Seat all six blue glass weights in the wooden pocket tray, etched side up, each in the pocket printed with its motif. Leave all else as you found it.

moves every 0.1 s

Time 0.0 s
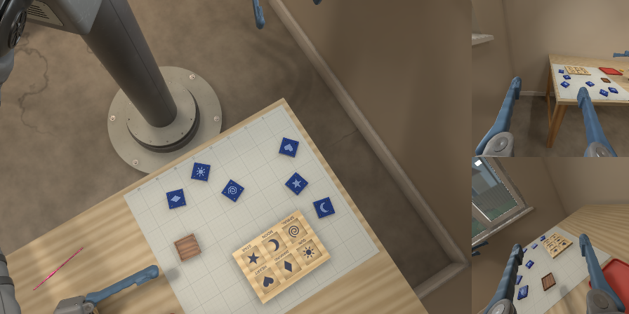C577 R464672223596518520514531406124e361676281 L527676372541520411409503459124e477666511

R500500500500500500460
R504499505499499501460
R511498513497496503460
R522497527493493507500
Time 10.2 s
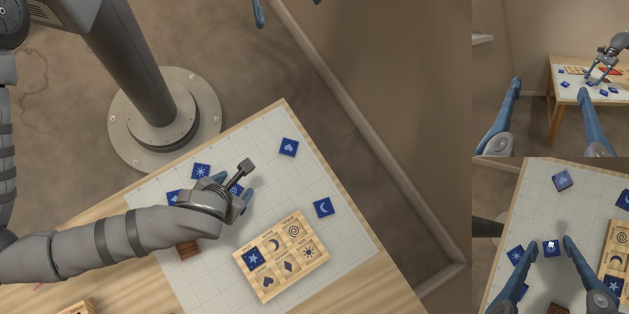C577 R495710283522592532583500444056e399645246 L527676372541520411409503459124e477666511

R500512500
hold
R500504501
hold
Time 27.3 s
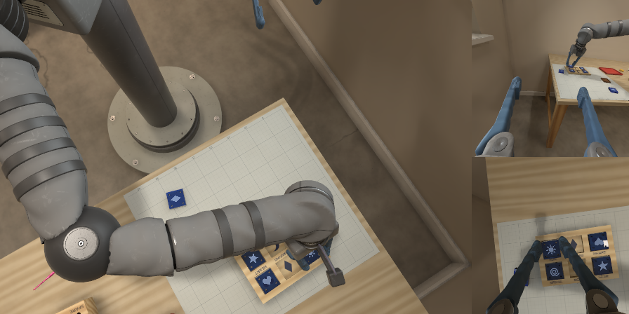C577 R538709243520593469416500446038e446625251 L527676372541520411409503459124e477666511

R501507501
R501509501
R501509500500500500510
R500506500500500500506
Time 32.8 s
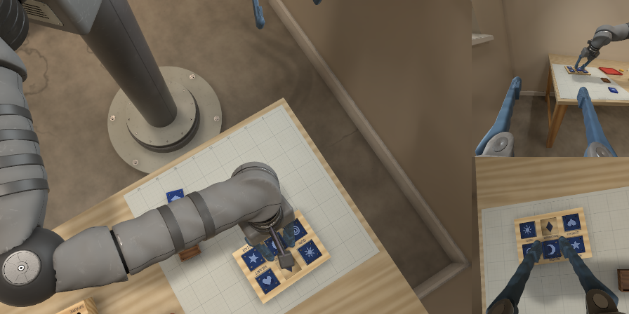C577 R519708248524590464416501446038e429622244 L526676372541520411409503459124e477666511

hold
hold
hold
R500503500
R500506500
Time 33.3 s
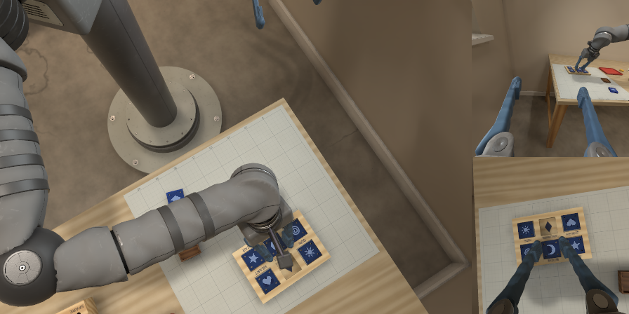C577 R519709247524590464416500446038e429622244 L526676372541520411409503459124e477666511

R500509500
R500508500500500500510
R500506500500500500506
hold
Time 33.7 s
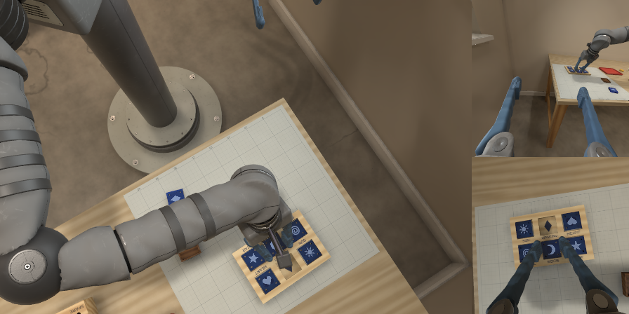C577 R519711247523590464416500446038e430624244 L527676372541520411409503459124e477666511

hold
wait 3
R500500500
hold
hold
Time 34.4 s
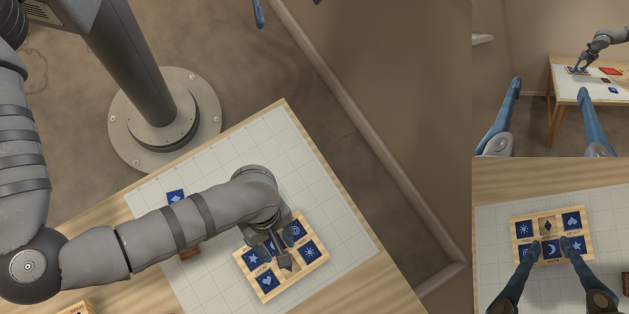C577 R519711247523590464416500446044e430624244 L527676372541520411409503459124e477666511

R500494500
R497488502501500500512
R484483507502503501500
R468482515502506501500
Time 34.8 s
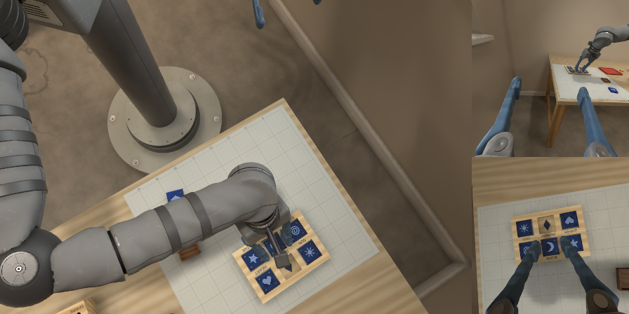C577 R516708249523591465415501447044e428623244 L527676372541520411409503459124e477666511

R451487522503508502500
R440493527503509502500
R434498529504510502500
R432501530504511502500
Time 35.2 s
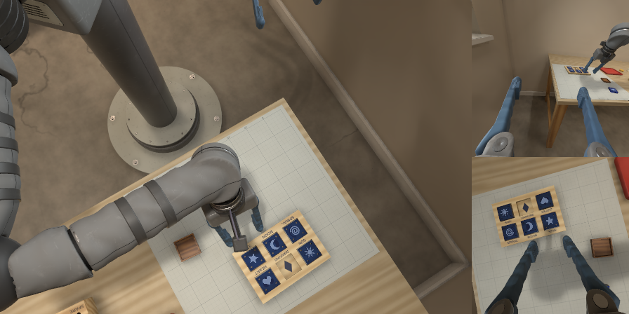C577 R497705257518592466410501456056e417621241 L527676372541520411409503459124e477666511

R432501530505511503500
R432501530505511503500
R433502530505510503500
R435504529504510503500
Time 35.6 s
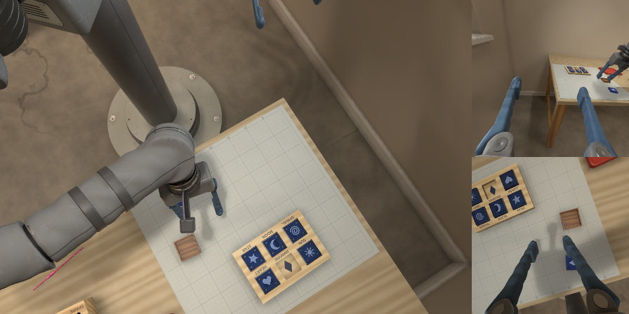C577 R475705267512594469405501467056e404620240 L526676372541520411409503459124e477666511

R445509525504509503500
R459513519503507502500
R475512511502505502500
hold
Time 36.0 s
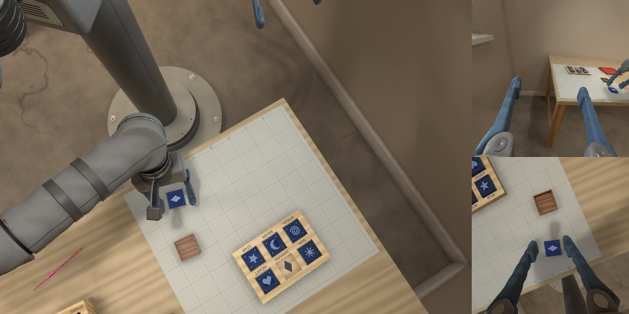C577 R461709273508595471403500475056e396620240 L527676372541520411409503459124e477666511

hold
hold
hold
R500507500
R500512500
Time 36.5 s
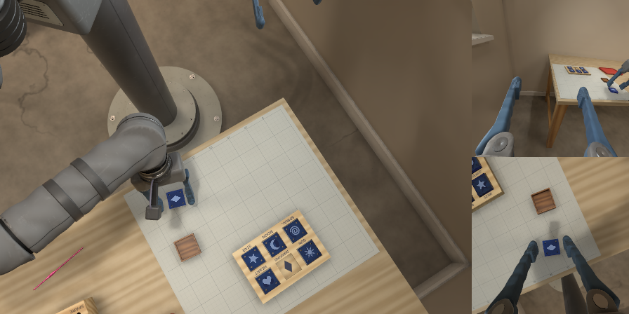C577 R461709273507595471403500475056e397620240 L527676372541520411409503459124e477666511

R499515500
R500512500
R500507500
hold
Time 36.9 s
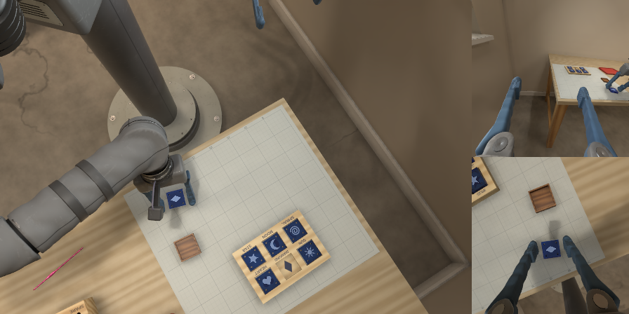C577 R461714273507595471403500475056e398622240 L527676372541520411409503459124e477666511

Re502497500
R500500500500500500479
R500500500
hold
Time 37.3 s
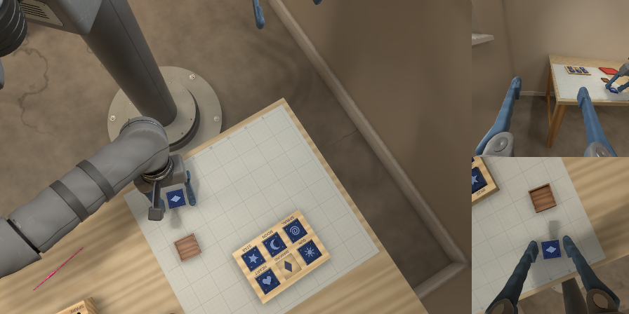C577 R461714273507595471403500475056e399621240 L527676372541520411409503459124e477666511

hold
hold
hold
hold
R500500500500500500495
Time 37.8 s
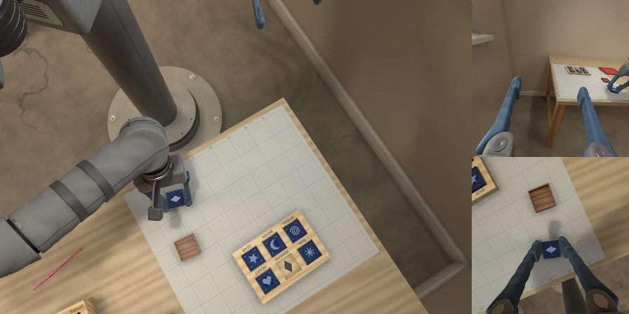C577 R461714273507595471403500475038e399621240 L527676372541520411409503459124e477666511

hold
hold
R500494500
R502488499
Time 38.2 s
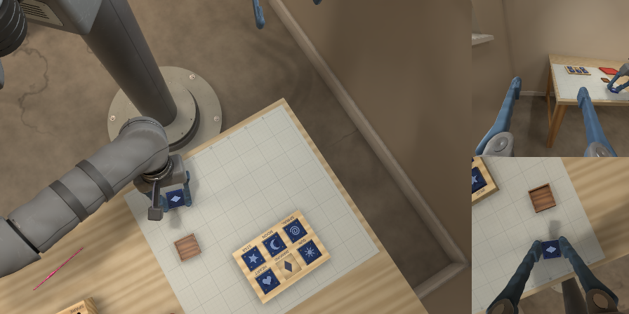C577 R461713273507595471403500475038e398621240 L527676372541520411409503459124e477666511

R513479493500498500500
R527475485500495500500
R543480475500493500500
R554487469500492500500
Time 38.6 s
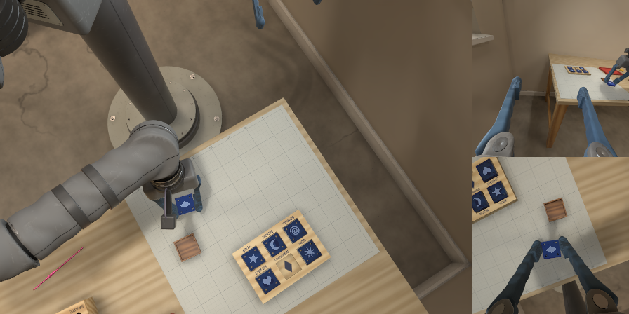C577 R470706268508595471405500470038e399619240 L526676372541520411409503459124e477666511

R561495465500492500500
R563498464500492499500
R563499464499492499500e535499501
R563500464499491499500
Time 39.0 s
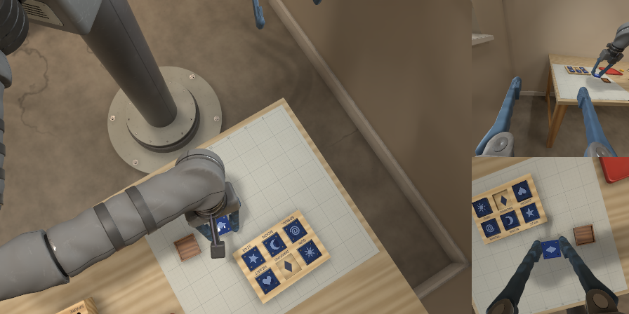C577 R491705256511596473408499462038e410620240 L526676372541520411409503459124e477666511

R563500463499491499500
R563500463500491499500
R563500463500491499500
R562500464500491499500
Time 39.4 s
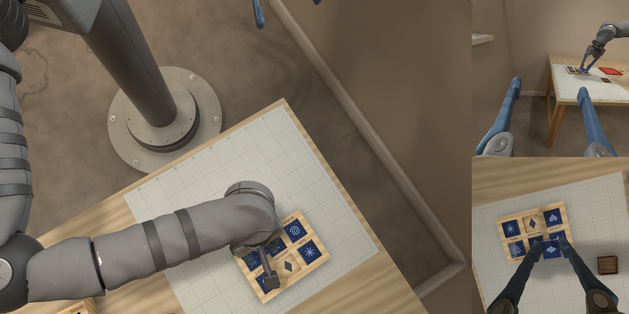C577 R512705244513596474412499452038e423620242 L527676372541520411409503459124e477666511

R555504468499492499500
R545507474499494499500
R529509483
R514509491499498499500
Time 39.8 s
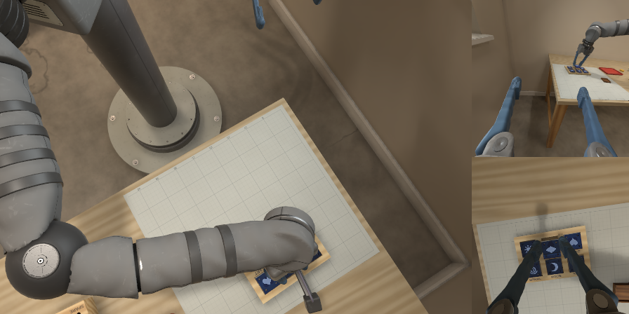C577 R526707236515596475415499447038e436622246 L527676372541520411409503459124e477666511

R504507497
hold
hold
hold
R499503500
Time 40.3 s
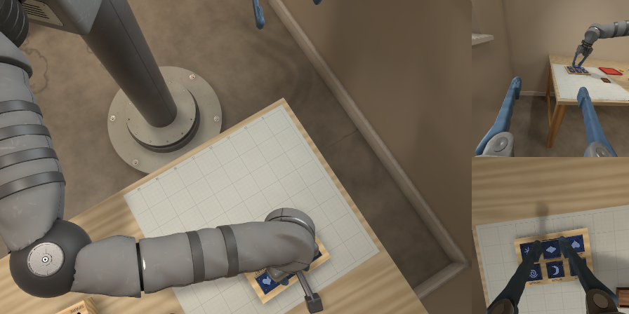C577 R527709235516595475416500446038e436623246 L527676372541520411409503459124e477666511

R499507500
R500509500
R500509500500500500510
R500506500500500500506
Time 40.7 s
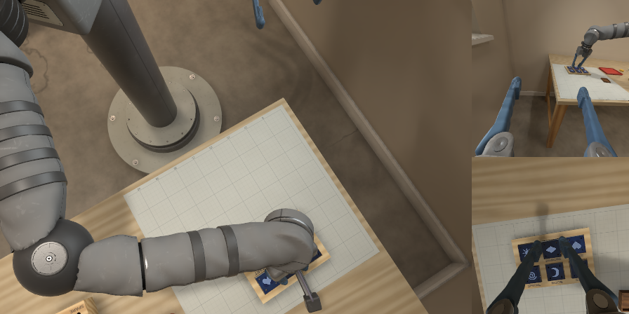C577 R527712235516595475416500446038e437624247 L527676372541520411409503459124e477666511

hold
hold
hold
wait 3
R500494500e500494499
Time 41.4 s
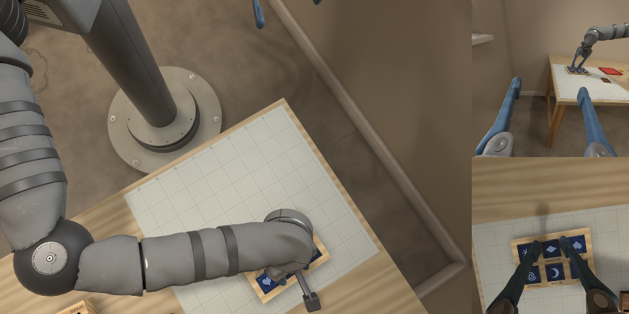C577 R527712235516595475416500446044e437625247 L527676372541520411409503459124e477666511

R500487501500500500536
R496473506
R491463514
R482460527
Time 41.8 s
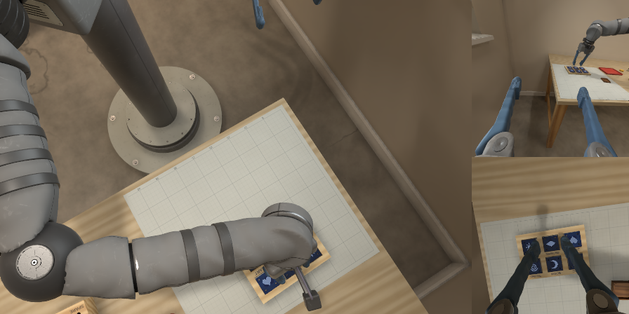C577 R525703238516595475416500446056e435621246 L527676372541520411409503459124e477666511

R475464540
R469470548
R468474550
R471479544
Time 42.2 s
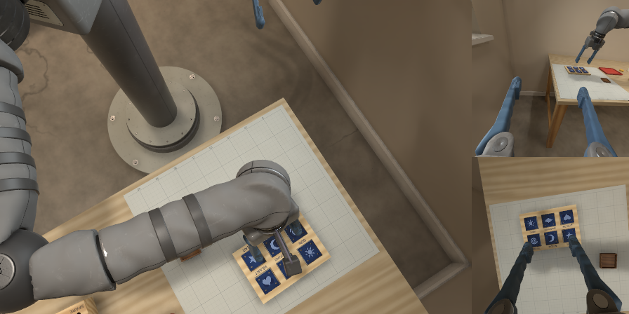C577 R515692253517595474416500446080e428616243 L527676372541520411409503459124e477666511

R477484534
R486491521
hold
hold
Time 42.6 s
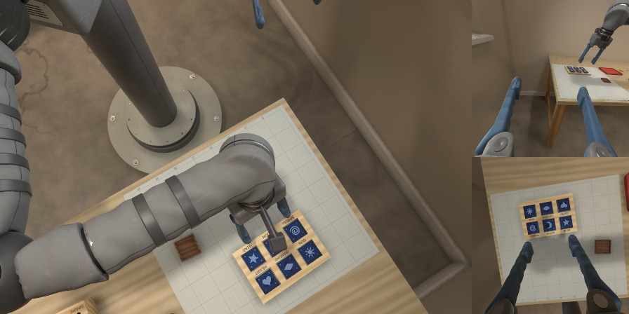C577 R511689260516595474416500446080e425615242 L527676372541520411409503459124e477666511

hold
hold
hold
hold
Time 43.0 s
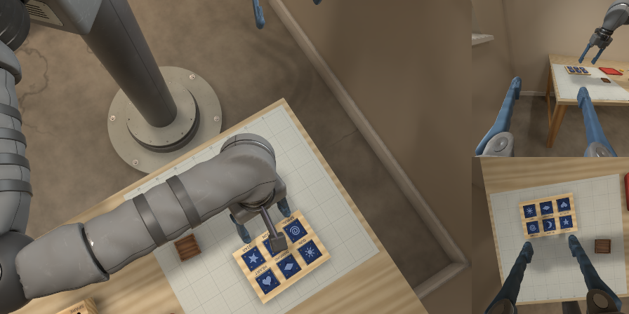C577 R511689260516595475416500446080e425615242 L527676372541520411409503459124e477666511

hold
hold
hold
hold
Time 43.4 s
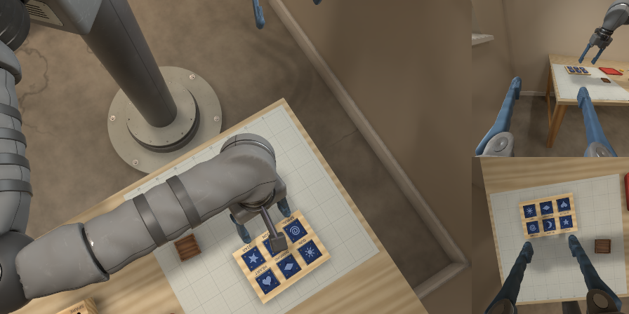C577 R511689260516595475416500446080e425615242 L527676372541520411409503459124e477666511

done
